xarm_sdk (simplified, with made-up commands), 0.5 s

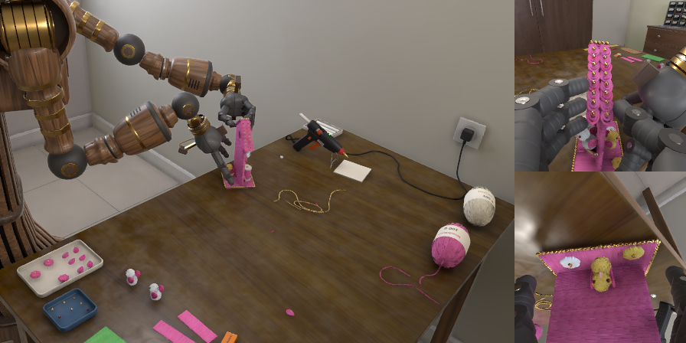R 560 -262 39, 53 -14 -84, 26 96 0, 126, tips 0 -76 145, 23 100 131, 0 74 147, -23 102 129. L 611 -205 149, -24 -97 -10, -97 24 -2, 25, tips 0 21 145, 23 -20 146, 0 -21 147, -23 -20 146. Camera 69 -1421 814, 39 76 -53, 91 -40 9
right.set_servo_cartesian([559.8, -261.7, 38.7, 179.7, 33.2, 164.6])
right.set_gripper_position(850)
right.move_thumb(0.0, -76.0, 144.8)
right.move_index(23.0, 100.4, 131.1)
right.move_middle(0.0, 74.2, 146.6)
right.move_ring(-23.0, 102.5, 128.9)
left.set_servo_cartesian([610.8, -205.4, 149.1, -169.1, -84.1, -115.0])
left.set_gripper_position(166)
left.move_thumb(0.0, 21.4, 145.1)
left.move_index(23.0, -19.6, 146.1)
left.move_middle(0.0, -20.9, 147.1)
left.move_ring(-23.0, -19.7, 146.1)

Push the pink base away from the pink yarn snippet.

right.set_servo_cartesian([572.2, -266.1, 22.0, 179.7, 33.2, 163.4])
right.move_thumb(0.0, -75.6, 145.0)
right.move_index(23.0, 103.8, 127.9)
right.move_middle(0.0, 73.8, 146.8)
right.move_ring(-23.0, 102.1, 129.3)
left.set_servo_cartesian([611.0, -205.5, 149.0, -169.2, -84.1, -114.9])
left.set_gripper_position(189)
left.move_thumb(0.0, 23.4, 145.1)
left.move_index(23.0, -21.6, 146.2)
left.move_middle(0.0, -22.8, 147.1)
left.move_ring(-23.0, -21.6, 146.2)
